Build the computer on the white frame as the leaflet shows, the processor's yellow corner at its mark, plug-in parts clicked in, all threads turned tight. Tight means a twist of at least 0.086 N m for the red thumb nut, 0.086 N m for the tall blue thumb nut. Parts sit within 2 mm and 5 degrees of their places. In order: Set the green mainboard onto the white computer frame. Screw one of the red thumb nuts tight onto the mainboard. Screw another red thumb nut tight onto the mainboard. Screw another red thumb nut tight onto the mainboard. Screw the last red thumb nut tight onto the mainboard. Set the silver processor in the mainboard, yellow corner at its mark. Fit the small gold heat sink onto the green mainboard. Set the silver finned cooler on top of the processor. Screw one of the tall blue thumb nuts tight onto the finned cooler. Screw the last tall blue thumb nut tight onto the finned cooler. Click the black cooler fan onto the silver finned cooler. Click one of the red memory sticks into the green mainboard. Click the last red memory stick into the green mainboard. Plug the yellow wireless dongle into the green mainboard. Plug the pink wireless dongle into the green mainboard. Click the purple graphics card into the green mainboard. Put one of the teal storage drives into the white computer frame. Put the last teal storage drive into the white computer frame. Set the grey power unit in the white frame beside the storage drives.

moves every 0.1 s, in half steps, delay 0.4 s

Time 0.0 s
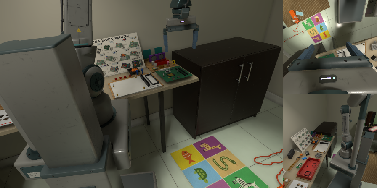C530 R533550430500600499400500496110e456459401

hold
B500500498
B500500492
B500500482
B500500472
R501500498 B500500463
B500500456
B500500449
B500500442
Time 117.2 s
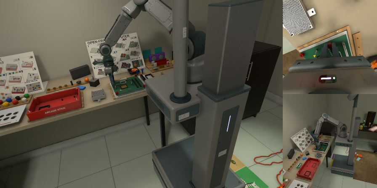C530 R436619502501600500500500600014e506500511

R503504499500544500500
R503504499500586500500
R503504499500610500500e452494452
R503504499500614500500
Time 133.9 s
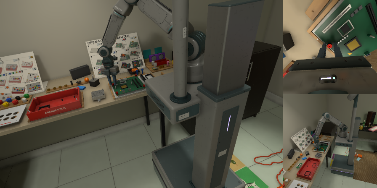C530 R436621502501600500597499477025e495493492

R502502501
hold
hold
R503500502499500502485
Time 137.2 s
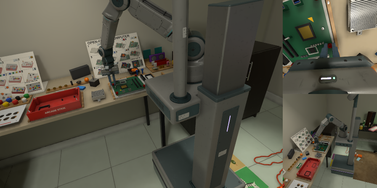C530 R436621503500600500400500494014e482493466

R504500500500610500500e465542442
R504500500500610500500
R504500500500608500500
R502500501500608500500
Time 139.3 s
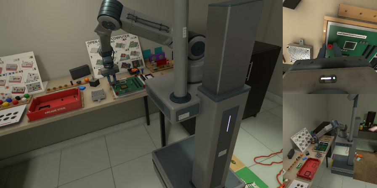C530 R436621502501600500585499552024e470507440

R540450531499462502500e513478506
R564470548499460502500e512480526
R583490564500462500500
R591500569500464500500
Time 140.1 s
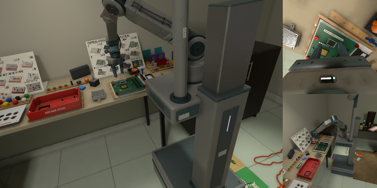C530 R450609513500600501559499581054e478495447

R593504570500462500500
R593506570500464500500
R595506572500464500500e513508555
R593506570500464500500e514510553
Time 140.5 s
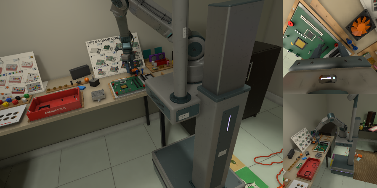C530 R469609527500600500536500593054e483490462

R593506570500464500500
R593506570500464500500
R589510566500464500500
R577518558500464500500
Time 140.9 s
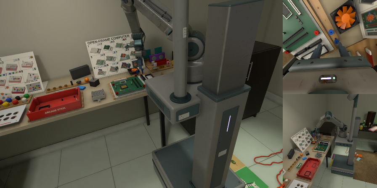C530 R488610541500600500510500599054e490488478

R557528541501468498500
R530536523501474498500
R512530507500482500500
R503518502
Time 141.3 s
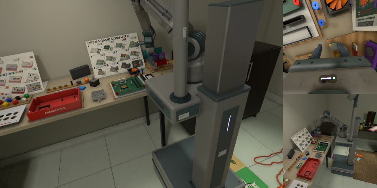C530 R507611555500600500485500599054e500489494

hold
hold
hold
hold
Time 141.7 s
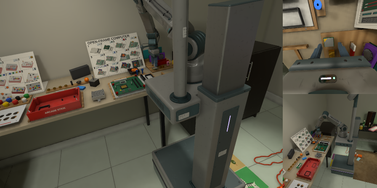C530 R512617559500600500468500595054e504493503

R505516496
R506528494500502500500
R506530494
R504524498
R503516499
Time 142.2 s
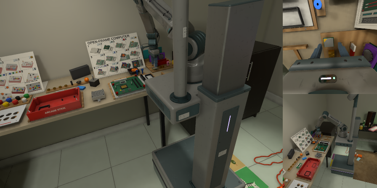C530 R512617559500600500468500595054e504493503

hold
R502504501
R503502499500500500460
R503504499500500500460
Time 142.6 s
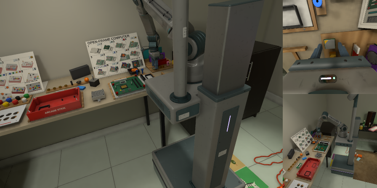C530 R513622558500600500469500595054e504495505

R502502501500500500464
hold
R502500501
R503488499
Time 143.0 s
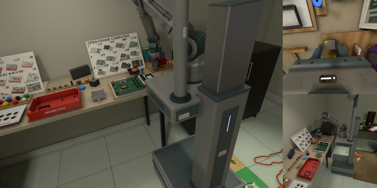C530 R513623558500600500469500595036e504496505

R499472497
R492462490
R485462479
R470472461
R451482442
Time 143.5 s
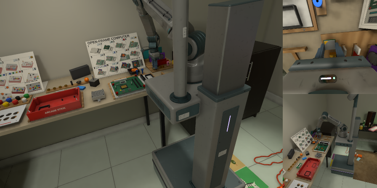C530 R513622558501600500469500595035e504495505

R438494429
R435500423e449490415
R432502419e450494413
R432502419e451494414
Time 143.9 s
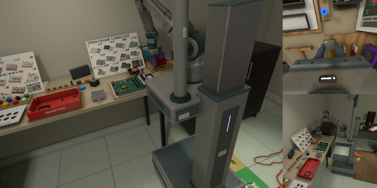C530 R509614554500600500469500595035e504489498

R430502418e456496415
R432502419e459502414
R432502419e460506412
R431500421e461508413
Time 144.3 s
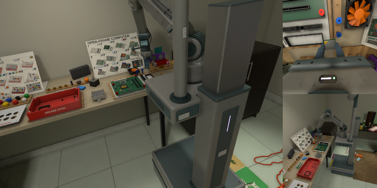C530 R495613538501600500469500595035e498485484

R431502421e461512413
R432502419e463516414
R432502419e465520415
R435504423e467524419
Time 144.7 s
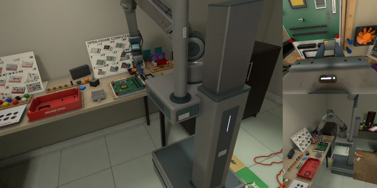C530 R480612521501600501469500595035e493482470

R443514435e464532432
R457526451499500502500e463538449
R477534472
R493532489
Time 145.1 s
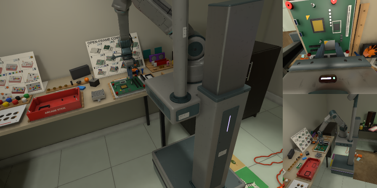C530 R465612505501600501469500595035e489482456

R502522501
R502512504
hold
hold
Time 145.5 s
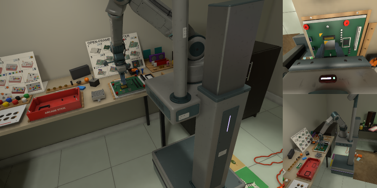C530 R455616493501600501469500595035e485486448

hold
R504506500
R504512500
R504514500
R502512501
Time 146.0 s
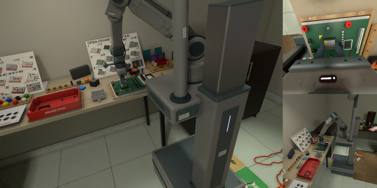C530 R455619493500600500469500595035e484487450

hold
hold
hold
R502504501500500500510
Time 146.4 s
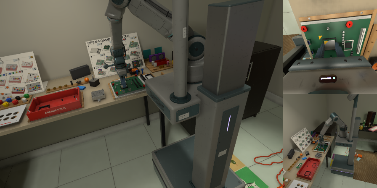C530 R455621493500600500469500595035e483488450

hold
hold
hold
R504498500
R504484500
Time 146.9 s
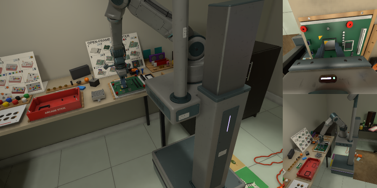C530 R455621493501600500469500595045e483489450

R505468503500498500506
R513454513500494500500
R525450524500488500500
R547464545499476502500
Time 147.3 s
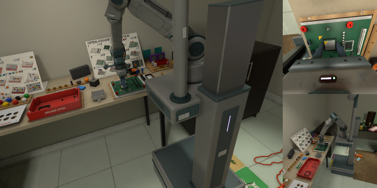C530 R455621493501600501469500595045e483489450

R564482564500464500500
R574498578500458500500
R578504580498456499500
R581506579498456499500
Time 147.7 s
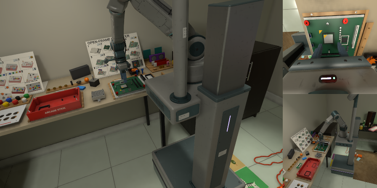C530 R458611496501600501463500593051e488483449

R581504579500456500500
R579504578500456500500
R578506580500456500500e512510554
R578506580500456500500e513512552
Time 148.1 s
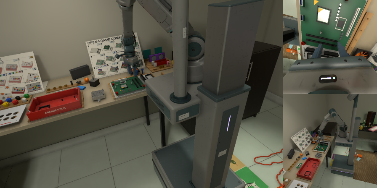C530 R473610512501600500437500578051e495479463

R579506578500456500500e518512551
R579504578500456500500e521514550
R579506578500454500500
R578504580500454500500
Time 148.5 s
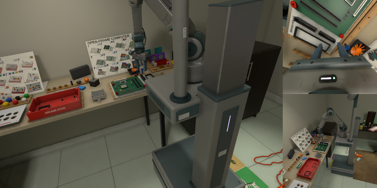C530 R489610527500600500416500554051e503478479

R579506578500456500500
R579506578500456500500
R577506577500456500500
R568514569500456500500
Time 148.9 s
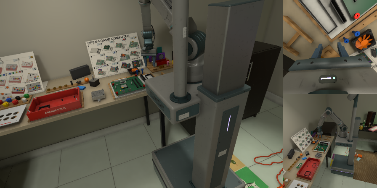C530 R505611543500600500403500524051e512479493

R554522554500458500500
R533532534500466500500
R516532517502474501500
R504524505502486501500
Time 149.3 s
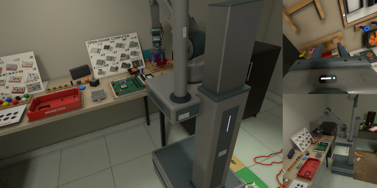C530 R521612559500600499400500493051e523483506

hold
hold
hold
R503512499
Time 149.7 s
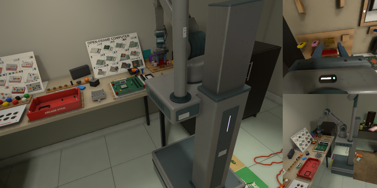C530 R527617565500600499405499470051e530488514

R501524498
R501532498
R500532500500502500500
R502526501
R502518501
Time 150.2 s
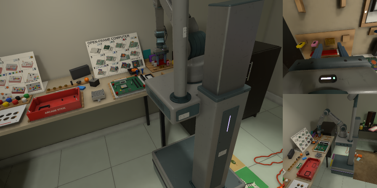C530 R527618565500600500405500470051e530489515

R502510501
hold
hold
R503504499500500500460
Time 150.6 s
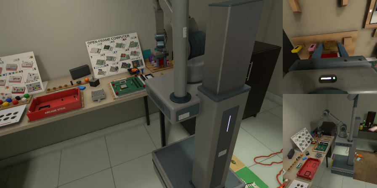C530 R526624565500600500404500471051e530492517

R503504499500500500460
R502502501498500499460
R502502501498500499490
R502500501500500500490
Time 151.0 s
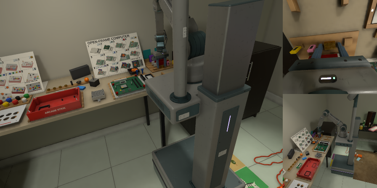C530 R526625565500600500404500471051e530493518

R503488499500500500490
R502472501
R498458499
R492454493
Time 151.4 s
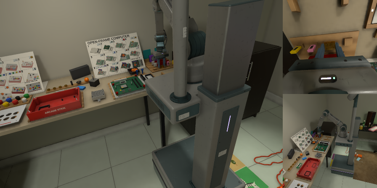C530 R526625565500600499404500471035e529493518

R478458482
R460468469
R439482454
R425494443e430482441
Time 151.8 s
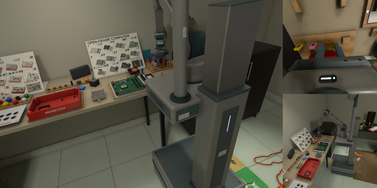C530 R526620564500600499404500471035e529490515

R416502437499498502500e426488441
R416502435e429490440
R416500435e432492438
R416500435
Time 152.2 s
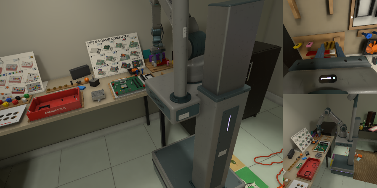C530 R518612558501600499404500471035e525483507

R415502436
R415502436
R416500435
R416500435500498500500
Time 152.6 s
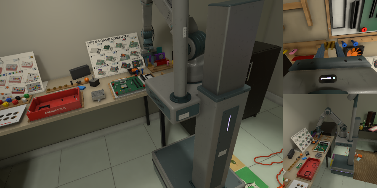C530 R500612545500600499405500470035e515481497

R416500435
R416500435
R416500437
R420504440
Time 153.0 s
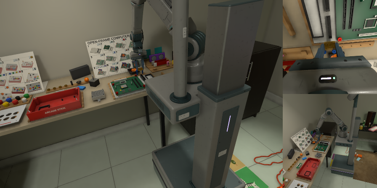C530 R482611532500600499405500470035e507480487

R435518449
R452530464
R474536482
R491534495
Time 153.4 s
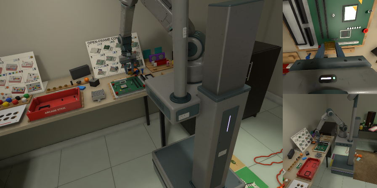C530 R464611518501600500405501469035e498480477

R503524499499500502500
R503512502
hold
hold
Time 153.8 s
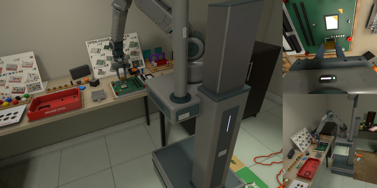C530 R452616510501600500405501469035e492485473

hold
R504508500
R505516499
R504522500
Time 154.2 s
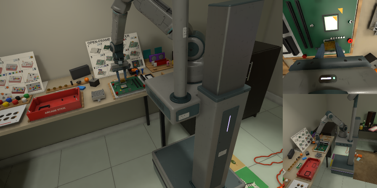C530 R452619510500600500405500469035e491486474

R503522502
R503528502
R503536502
hold
hold
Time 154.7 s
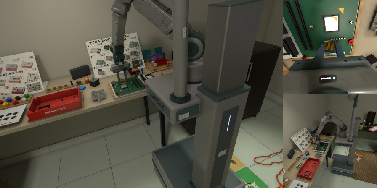C530 R453621510500600500405500469035e490487475

R504526500
R504518500
R504512500
R504504500
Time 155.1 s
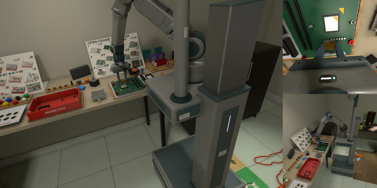C530 R453621510500600500405500469035e489488475

R503502502
R503500502
R503498502
hold
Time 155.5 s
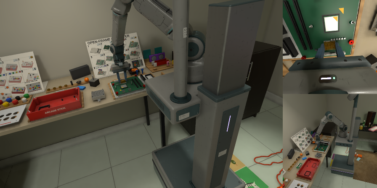C530 R453621510500600500405500469035e490488475

hold
R503498502498500499510
hold
hold
R503504499500500500500
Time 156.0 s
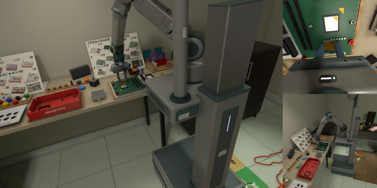C530 R453621510500600500405500469035e490487475

R503496499
R503480499
R499460497500496500540
R494448494500490500540
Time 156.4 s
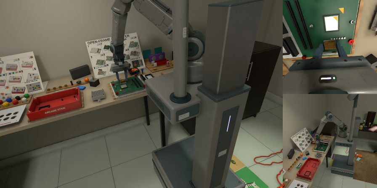C530 R453620510500600499405500469045e490487475

R478446482500476500540e494490456
R458454465500458500514e485498456
R441466448500440500500e476508459
R428474438500430500500e470518465
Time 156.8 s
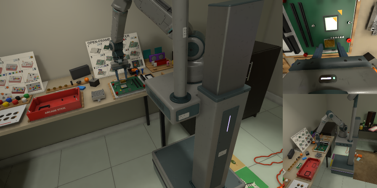C530 R452614509500600500406500467063e492485473

R425480435500424500500e464526471
R422482436500424500500e462532474
R423482434500424500500e458536477
R425480435498424499500e456540480
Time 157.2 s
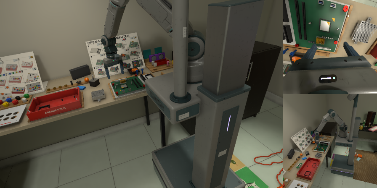C530 R442605501501600500422500438092e494480467

R432490442497422501500e452544487
R445508452499422502500e449550495
R463522468499432502500
R483528485500450500500
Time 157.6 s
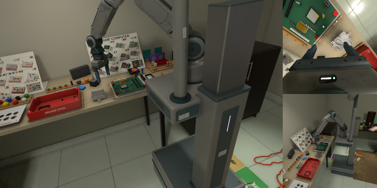C530 R425601487501600500466501406092e491482462

R497522498500470500500
R503512502
hold
R504502500499500502500
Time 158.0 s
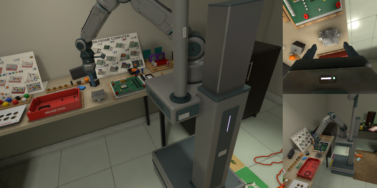C530 R414603478501600500517499402092e486486462

hold
hold
R502518501
R502536501
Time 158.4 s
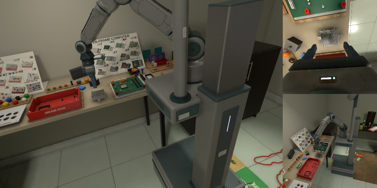C530 R414605478501600500526499403092e485488464

R503552502
R503556502
R503556502
R502552501
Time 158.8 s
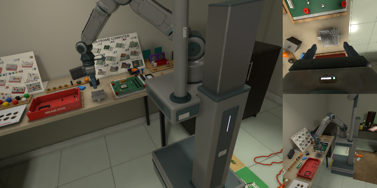C530 R414607478501600500526499404092e485489464

R502542501
R502530501
R503518502
R503508502500500500460
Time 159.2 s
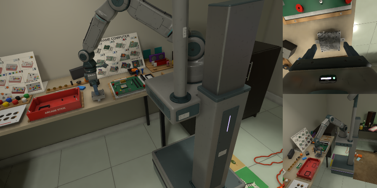C530 R414618478501600499526499404092e480495465

R503502502500500500460
R503500499500500500460
R503500499500500500490
R503498499500500500490
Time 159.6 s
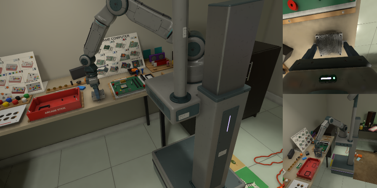C530 R414624478501600499526499403092e478499466

R502484501500500500490
R503468502
R503454502
R503446502
R502446501
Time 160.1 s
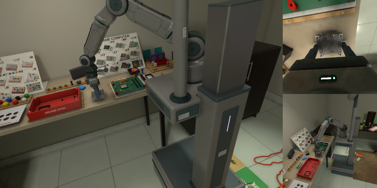C530 R414624478501600500526499403079e477499466

R503446499
R504446500
R503446502
R507448504500506500500
